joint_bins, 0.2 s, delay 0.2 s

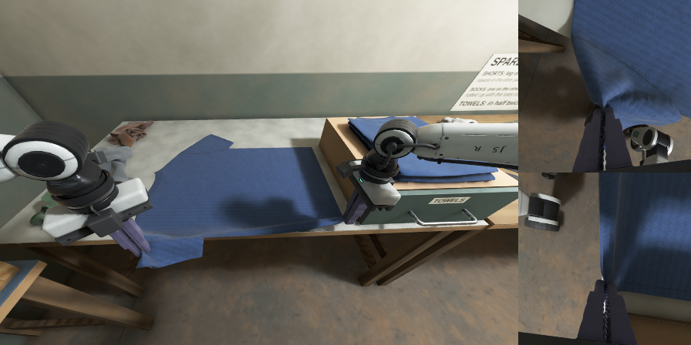R joints 110 52 -120 109 -80 74 -40, 425 -258 855, -5 0 -100, 100 3 -5, 4. L joints 112 68 -110 132 99 -86 98, 321 265 902, -5 0 -100, 58 -81 -3, 4. Torso joints 317. Base. Head 0 43. Camera 153 0 1291, 73 0 -68, 0 -100 0

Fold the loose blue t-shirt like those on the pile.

126 123 130 116 135 133 121 0 128 118 132 109 138 122 118 1 128 128 128 128 128 128
